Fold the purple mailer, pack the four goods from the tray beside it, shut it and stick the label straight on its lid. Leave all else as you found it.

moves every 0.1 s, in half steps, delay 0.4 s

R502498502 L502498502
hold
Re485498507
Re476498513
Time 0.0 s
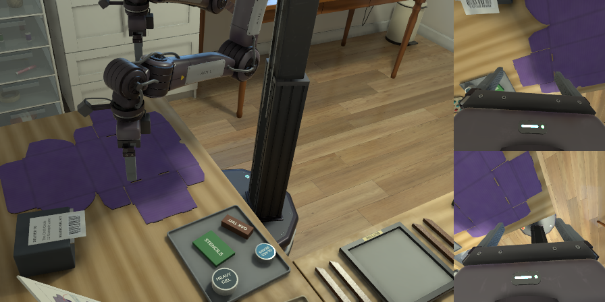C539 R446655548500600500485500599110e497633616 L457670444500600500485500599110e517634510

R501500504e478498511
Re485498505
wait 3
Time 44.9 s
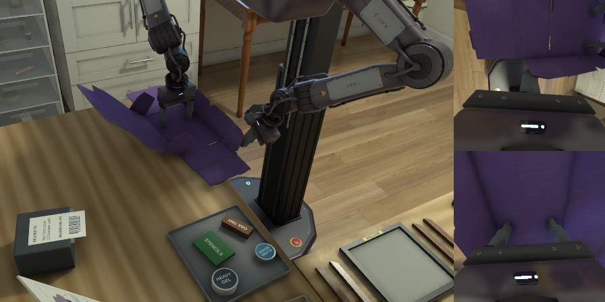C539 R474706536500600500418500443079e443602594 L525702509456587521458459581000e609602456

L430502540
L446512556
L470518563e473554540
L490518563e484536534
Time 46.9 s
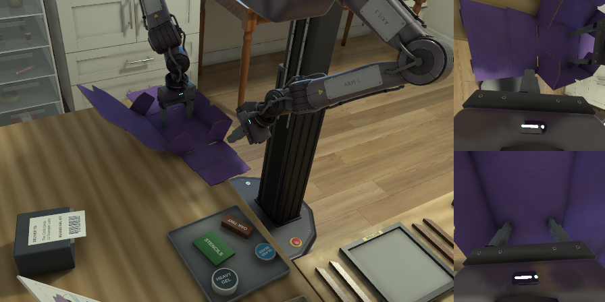C539 R474706536500600500418500443079e443602594 L518697503444578526463447576000e609597452

L511560482506498511500
L480566490
L460544492
L453514489
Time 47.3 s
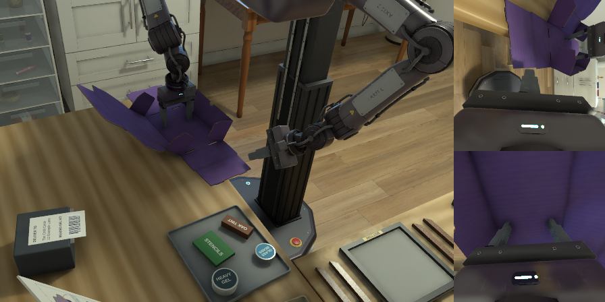C539 R474706536500600500418500443079e443602594 L532702491427561531474433570000e611591452

L470502492
L489500498
hold
hold
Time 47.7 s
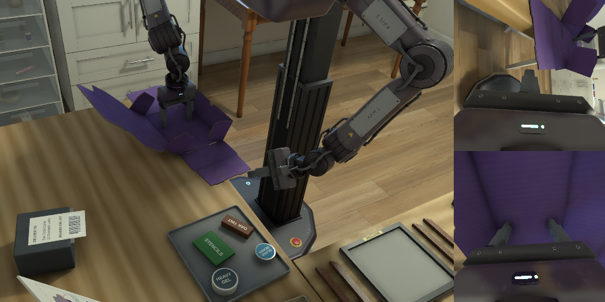C539 R474706536500600500418500443079e443602594 L528715487423556532477430567000e611605459

L498476502e499480484
L496454503e499462474
L496436503501500496500e495442462
L495424505502502491500
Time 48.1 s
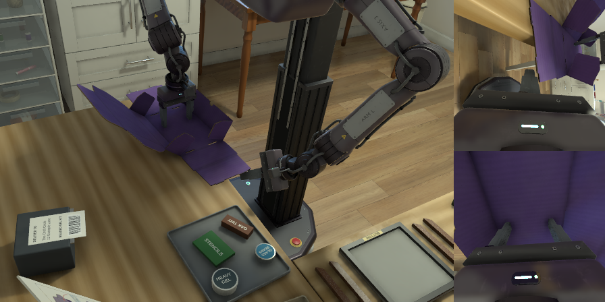C539 R474706536500600500418500443079e443602594 L526715486424556532477430568000e611605459

L486414511503504485500
L475412519502504481500
L468428525501504485500
L469448527500504490500
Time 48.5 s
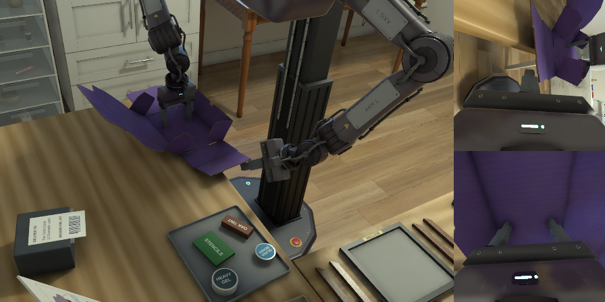C539 R474706536500600500418500443079e443602594 L525704486425558533475430567000e610597454

L470456524500502490500
L469458527500502490500
L453458542499502486500
L436460558497502484500
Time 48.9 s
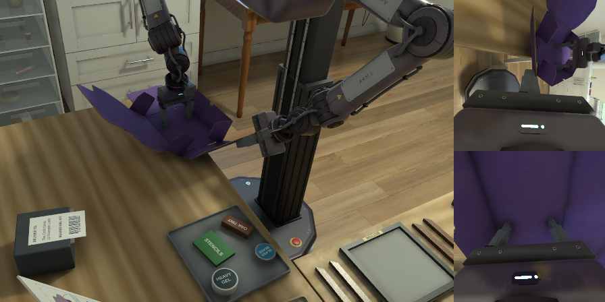C539 R474706536500600500418500443079e443602594 L520687491434566536469433567000e602579442

L435472564495502485500
L439488563497502484500
L447502559498502488500
L458512555496502493500
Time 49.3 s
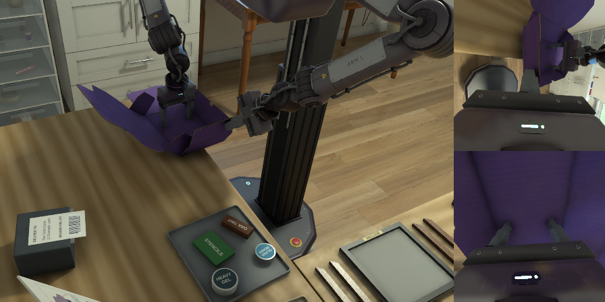C539 R474706536500600500418500443079e443602594 L511678498441573536463437568000e599577441

L479512537497502495500
L500504508
L530494468502500502500
L559490435503500504500
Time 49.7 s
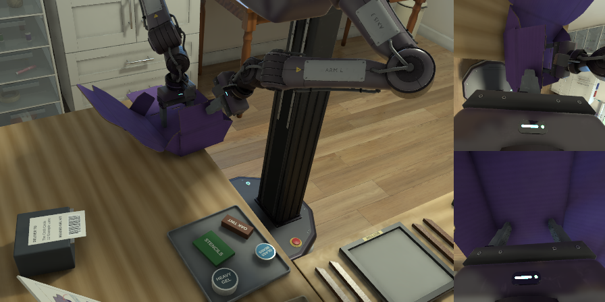C539 R474706536500600500418500443079e443602594 L498676511449579534458442570000e602606452

L571502427503500504500
R501514504502498500530 L568518432503500504540
R501496506 L550530435501504506540
R499474506 L530540435499508506540
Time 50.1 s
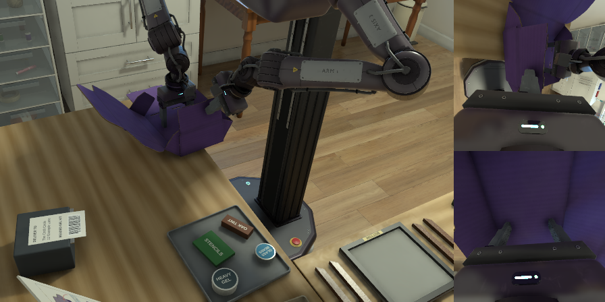C539 R474706536500600500418500443079e443602594 L501676509450579534458443570000e601608453

R497444507500500498500 L521544431499510504540
R498422511 L516544427499510504540
R496412513e482448510 L486524440497506505538
R489412516502498498500e477428509 L455502458
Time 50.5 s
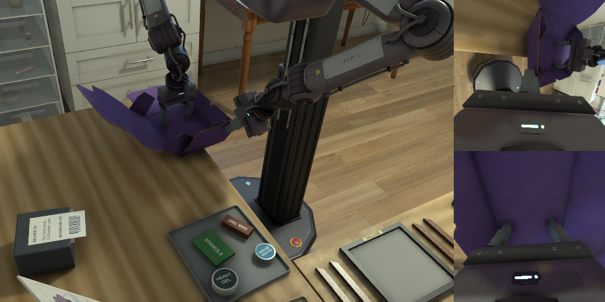C539 R474705537500600501418501443082e443602594 L514681493448577537461441571000e599577441

R464434534e480432533 L461496479498500500500
R443464550502500498500
R439482553502500498500
R450492545
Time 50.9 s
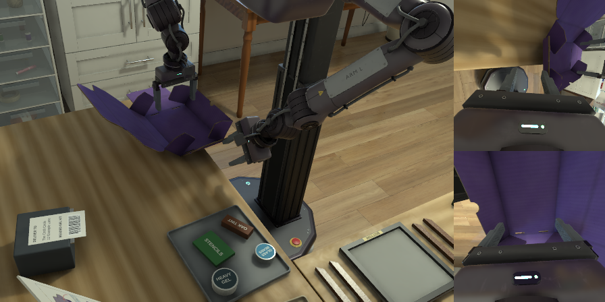C539 R473687538501600501418501443109e439594598 L513688478448576539468440573058e600579441

R469508529 L502498502
R485518515
R493514505
hold
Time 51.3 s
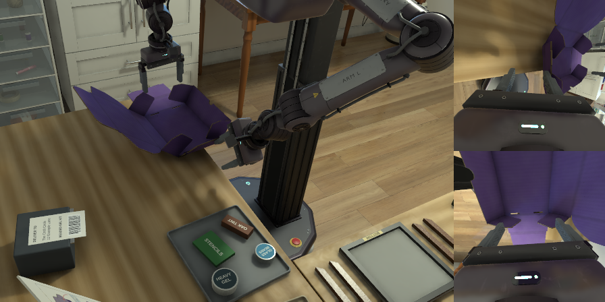C539 R461680548503600502418503442109e436583609 L509688477448576539468440574060e602585443

hold
hold
R504514501502504498500
R508526498505506493500
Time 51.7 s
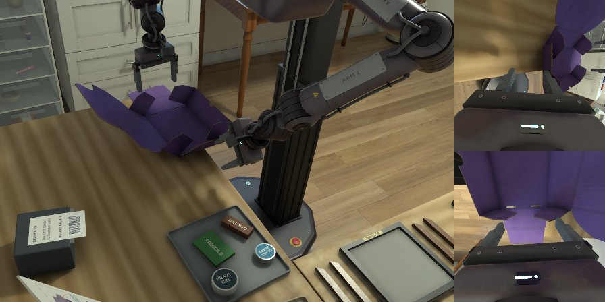C539 R458682550503600502418503442109e437583613 L509688476448576539468440574060e602584443

R511520504503504495500
R516512511502502498500
R520510517
R518512517503500495484
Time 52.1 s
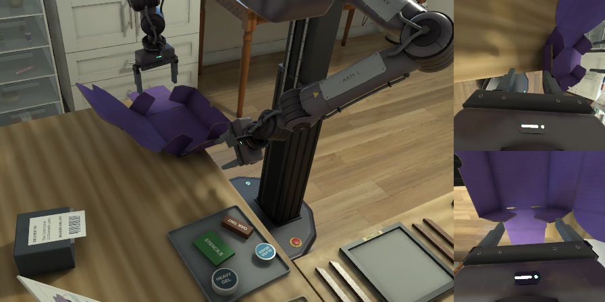C539 R458684550504600503417505444109e437584613 L509688477448576538468441574060e602584443

R511516512498500502500
R506522509494500509469
R505522507495500507500
R505520507500500500460
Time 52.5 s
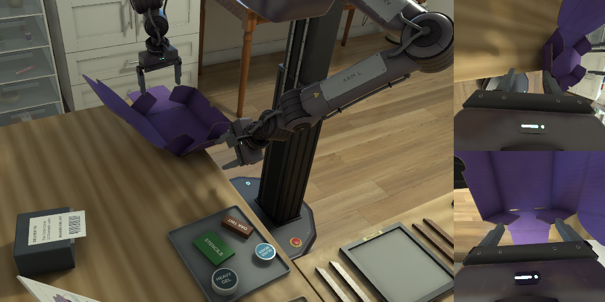C539 R461685551504600503417505445109e437585613 L509688477448576539468440574060e602585443

R504520507502500500467
R502518508500500500468
R504516507
R503514505500500500484
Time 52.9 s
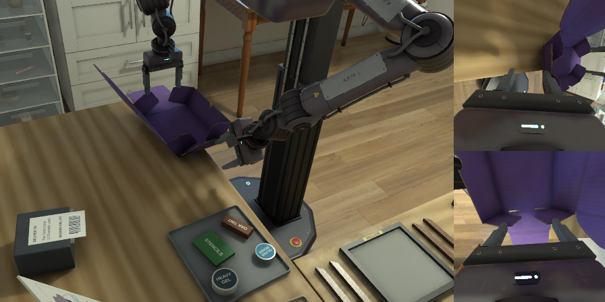C539 R462687552497600499416497445089e438586615 L509688477448576539468440574060e602585444

R503516505
R503514505500500502489
R503516505
R503514505500500500492
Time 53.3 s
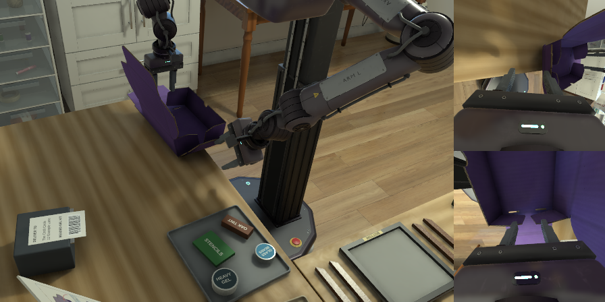C539 R462689552497600498416497445043e438588615 L509688477448576539468440574060e602585443

R503518505500500498500
R501518504500500498500
hold
hold
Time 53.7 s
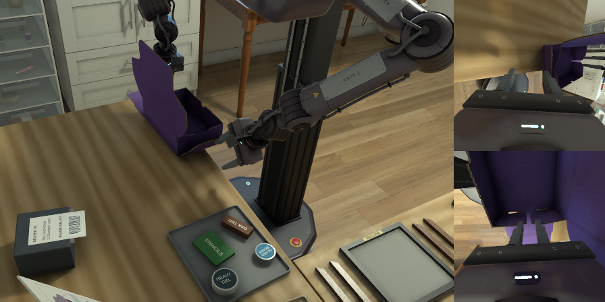C539 R463691553496600499416496445019e438589614 L509688477448576539468440574060e602585443

hold
L470480522495502503500
L441460544493504504500
L440460559494504501500
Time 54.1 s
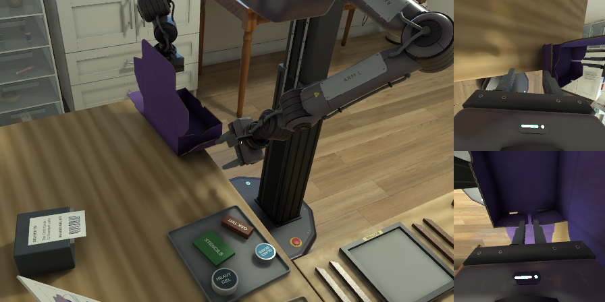C539 R463691553497600499416497445016e438589615 L509688477448576539468440574060e602585444

L452472565494500499500
L457488570493498497500
L455500572493498495500
L456508566489498498500
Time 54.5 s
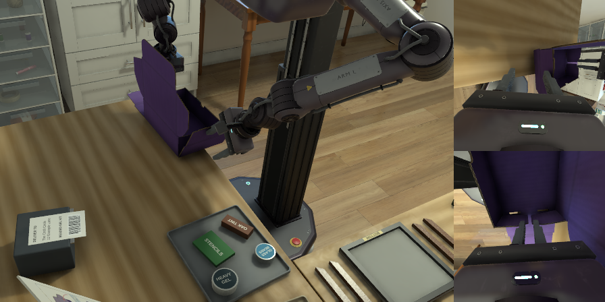C539 R463691553498600499416497445016e438589615 L501683483447576537470443576060e602590445

L460514555485496499500
L467522539484494499500
L476530525479492498500e475546529
Re499502494 L486532513475490495500e477538527
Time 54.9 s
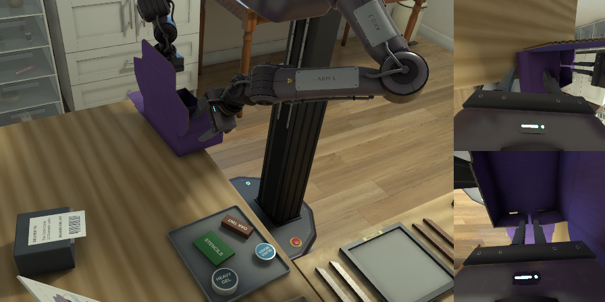C539 R463691553498600499416498445016e438589615 L491681498448580532468448579060e598608451

L493530505472488491500e479532527
L496526503476490492500
L496524503481492496500
L496522503483492497500
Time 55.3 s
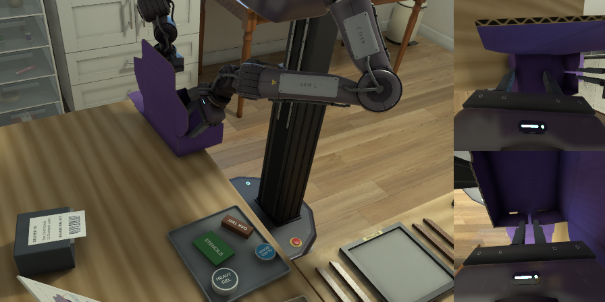C539 R463691553498600499416497445016e438589614 L485687505449585514462463585060e591623460

L497524505483492497500
L497532507480490494500
L499538506476488492500
L501544506479488496500
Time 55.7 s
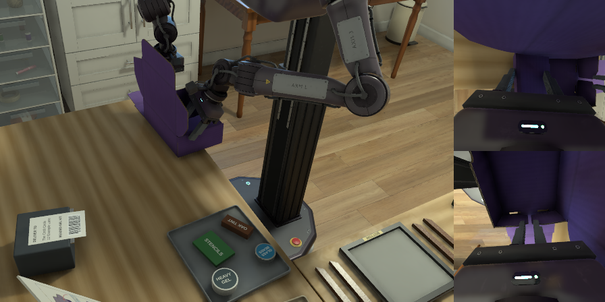C539 R463691553498600499416497445016e438588614 L484690505452588498455478587060e588626463

L503544505484492499485
L504530499492496500500
L507516493498498500490
L510508488500498500490
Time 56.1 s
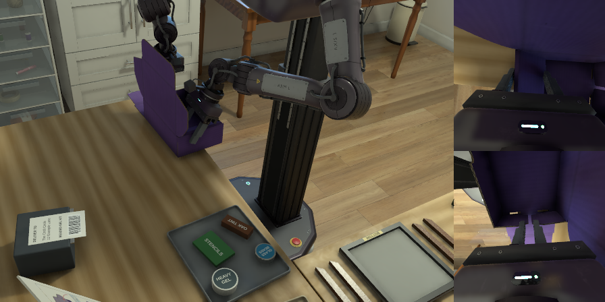C539 R463691553498600499416498445017e438588614 L484697505458587476446497584061e569628458

L510504488502500502461
L509502486
L511500484500498500460
R499516504500500502500 L509500486498498500460
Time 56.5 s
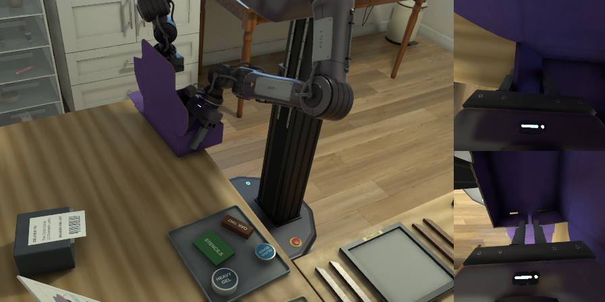C539 R463691553498600499416498445017e438588614 L485701504458586472445501584049e565627457

R500516502 L506500489498500500460
L502500491500500500473
hold
L498498502
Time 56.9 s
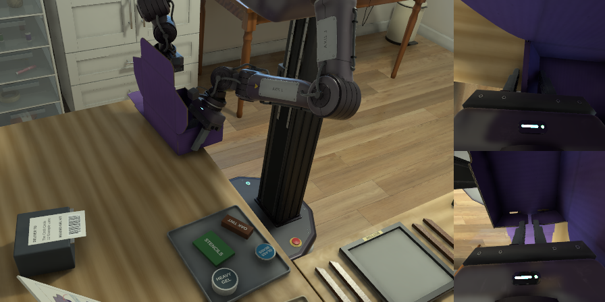C539 R463691553498600499416498445017e438588614 L487701502458587472445500583034e568626457

hold
hold
L497502505502500502497
L497510507
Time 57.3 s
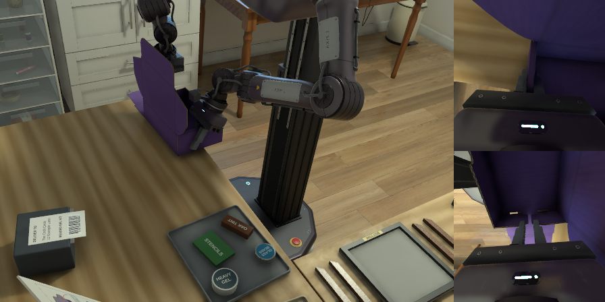C539 R463691553498600499417498445016e438588614 L488702500459587472445501583009e569626456

L497516507
L497520507
L497526507500500500507e489506504
L497534507e487508505
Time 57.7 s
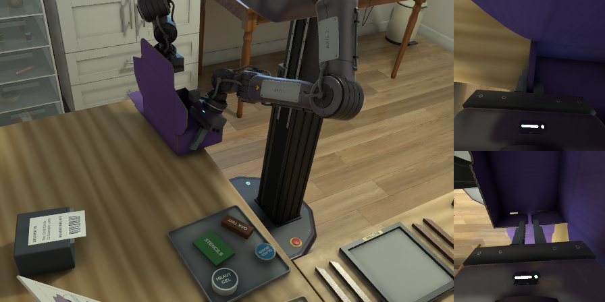C539 R463691552498600499417498445016e438588614 L488702500459587472445501584009e569626456

L497534505e487510507
L497536505e485510507
L497534505496500503500e483508505
hold
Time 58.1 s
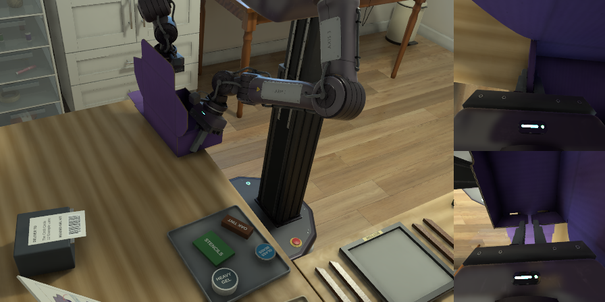C539 R463691552498600499417497445016e438588613 L488703500459587473445500584010e569626456

L495524505
L495514505
L495508505
L495502505
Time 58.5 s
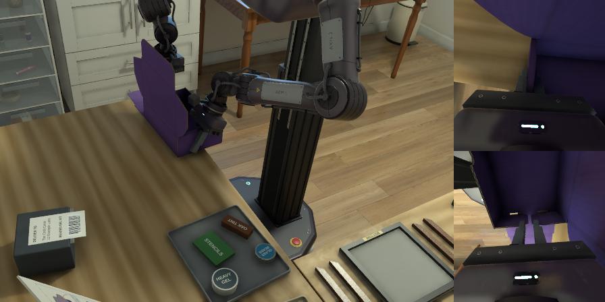C539 R463691552498600499417497445016e438588614 L488704500460588474445500583009e571627457

hold
L495502505
hold
hold
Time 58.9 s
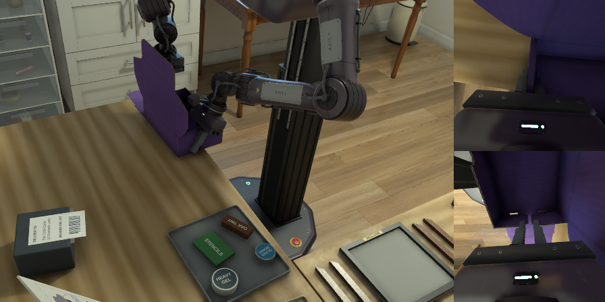C539 R463691552498600499417498445016e438589614 L488704500460588474445500584009e571627457

R494494511500500500500 L495502505497500505490
R493474518502500498484
R496464521497506495500 L496502501
R501464526494514491500
R506478529489520488500
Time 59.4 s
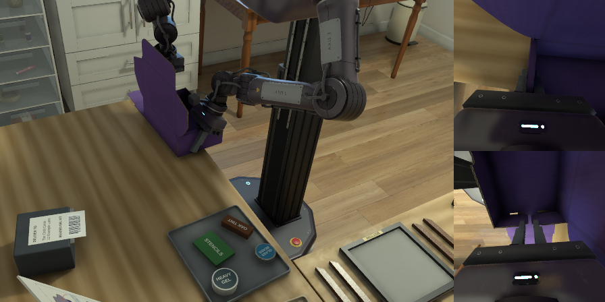C539 R463691552498600499417498445016e438588614 L488704500460588473445500584009e571627457

R508494529487526486500 L500504498
R506504531485528485500 L495504497498504500500
R506506531485530485500 L491502496498508500500
R508504531485530485500 L489502494498510500500
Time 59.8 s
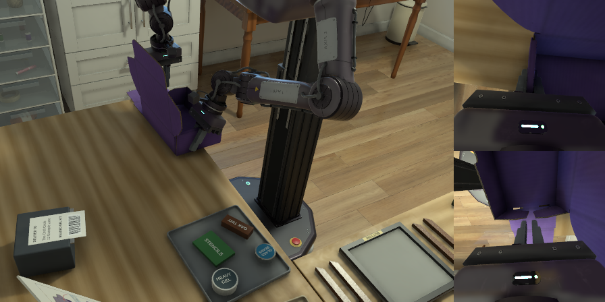C539 R462685557502600498414501450003e438585622 L487703501458587473445500584009e569626456

R508504531485528487500 L491502494498510500500
R508504531485528487500 L495504495498508500500
R508504529485530485500
R506506529483530485500 L501506496
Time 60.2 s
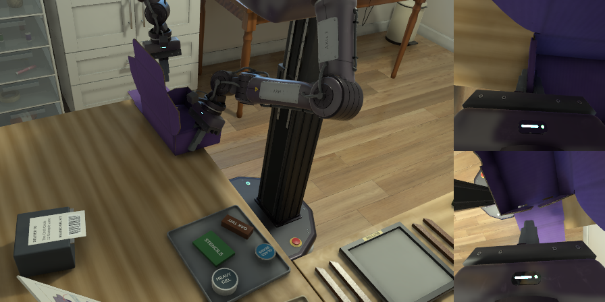C539 R463685564512598485405507469000e445584640 L486703501458587474448500585009e569626456

R506508529485528487500
R507510527485528487500 L501506496498500502500
R507514525485530485500
R507516525485530485500
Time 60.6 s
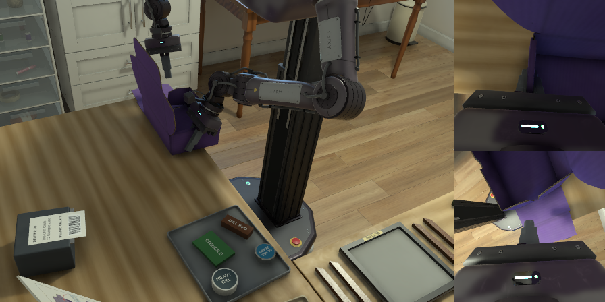C539 R465685571518594470402515490000e455582655 L484703501456587476453500588009e571626457

R507516523485528487500
R505516524485528487500
R505516524485530485500
R507518525485530485500
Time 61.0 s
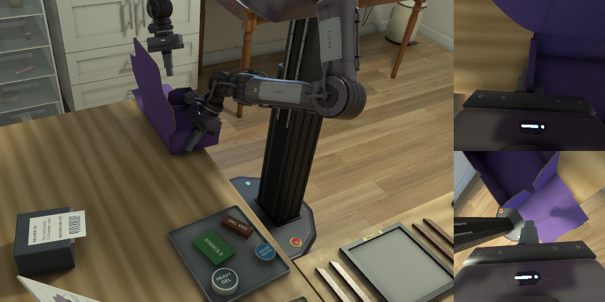C539 R466688577520587455404526509000e464579664 L484703501456587476453500588009e571626457

R507518523483530487500
R507516525485530487500
R505516526485528487500
R503516524485528487500
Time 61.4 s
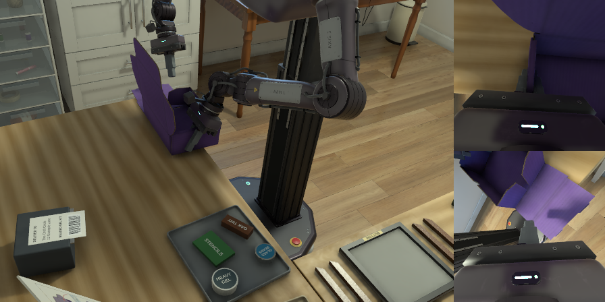C539 R466692583518579441412539526000e469577668 L484703501457587476453500588009e571626457

R505518524485530485500
R505518524485530485500
R503518524485528487500
R502528522486526489500
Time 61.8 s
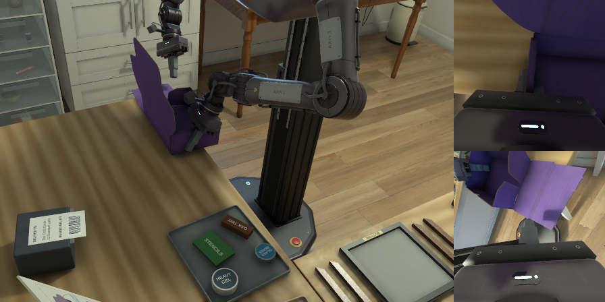C539 R467696588511570429424552540000e471578669 L484703501456587476453500588009e571626457

R502542518490522490500
R494560501495514495500
R485570485
R473548469
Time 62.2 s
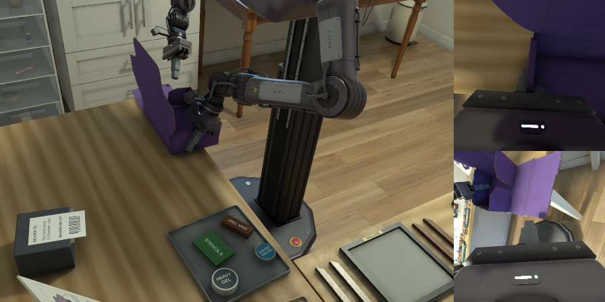C539 R467700594502560420441565548000e469583668 L484703501457587477453500588009e571626457

R466518462
R479504476
hold
R500498500
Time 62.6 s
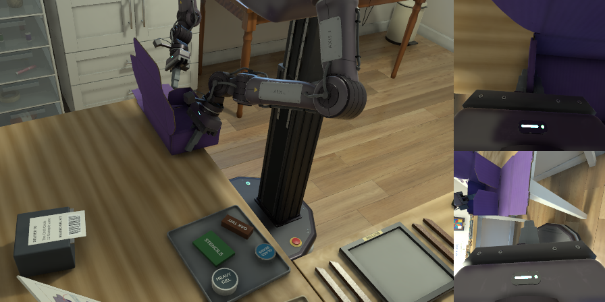C539 R466713595496556417450571550000e467597661 L484703501457587477453500588009e571626457

hold
R500494500
R499476506
R498456509500502500500
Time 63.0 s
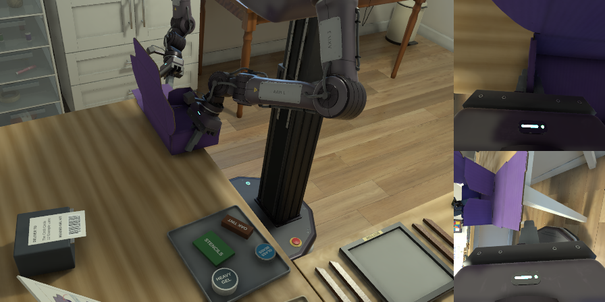C539 R461715590496556417450570550000e465600658 L484703501457587477453500588009e571626457

R497438505504500497500
R499426494507498495500
R500418480511496492500
R504416469515494493520
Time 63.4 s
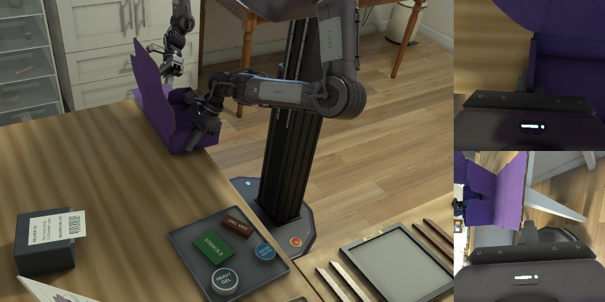C539 R461713590495556417450570551000e465598660 L484703501457587477453500588009e571626457

R502436467513490502500
R497460472509486506500
R493470475508484509500
R492470471508484509540
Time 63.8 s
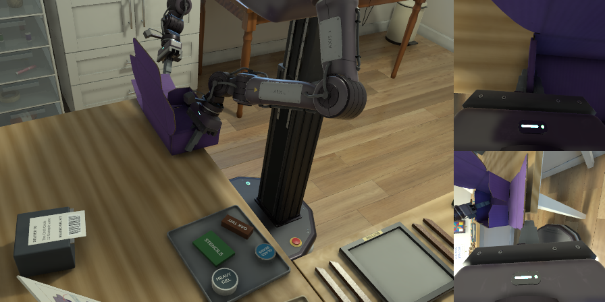C539 R460698589498561420452569554000e469582668 L484703501457587476452500588009e571626457

R493470456513492502500
R492470440517502495531
R492478430515504493500
R493488424513504495500
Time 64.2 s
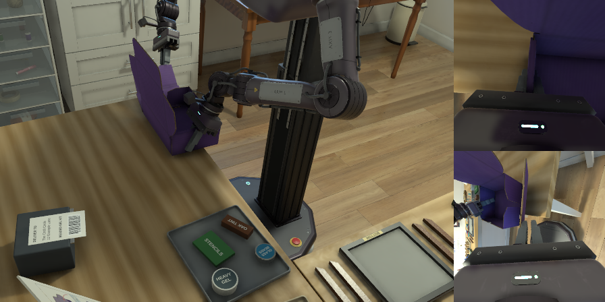C539 R459687583503567426445563555014e473575671 L485703501457587476452500588009e571626457

R498496419512504498500e445532458
R506504417510502500500
R511510422507504507500
R515516432509506513500
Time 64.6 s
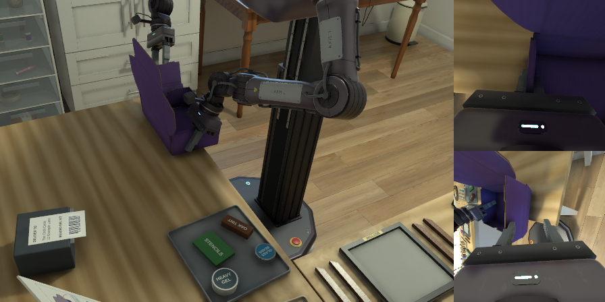C539 R457681572506575434445558560060e470576669 L484703501457587476452500588009e571626457

R512522449509506516500 L502504498
R509528466512508518500
R505530483518510519500
R502528491520510520500
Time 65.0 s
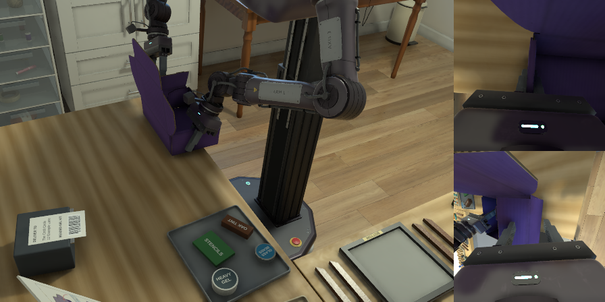C539 R458682554504580440446552566060e458584658 L484704501457587476452500587009e571627457

R501524494518510519500
R502520498513510516500
R502516500511508514500
R502518500513508514500e488520462
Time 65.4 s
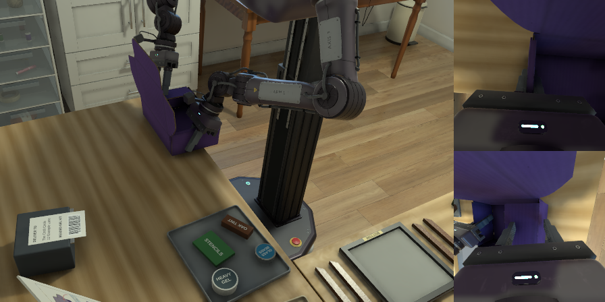C539 R459688546490585449444538574060e452592648 L485703501457587476452500588009e571626457

R502526500518510517500
R502534502520512518500
R505538503518512519500
R503536504511510516486
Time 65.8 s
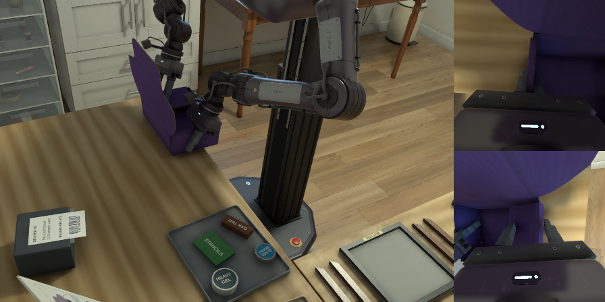C539 R459692545475588459446522581060e450598641 L485703501457587476452500588009e571626457

R502524508506504509500
R496508513503502504470
R493502516
R491500518500500500460
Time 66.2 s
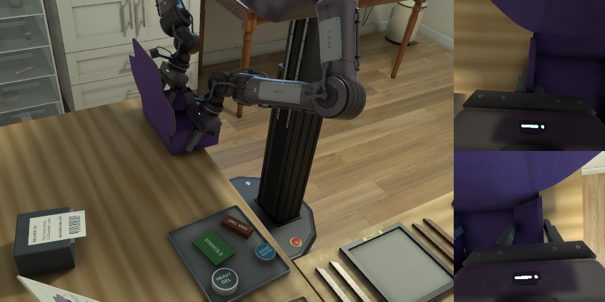C539 R460699545459588474452503588060e449607628 L484703501457587476452500588009e571626457

R490498520500500500467
R493498516500500500490
R496498509500500500490
R497498507500500502493
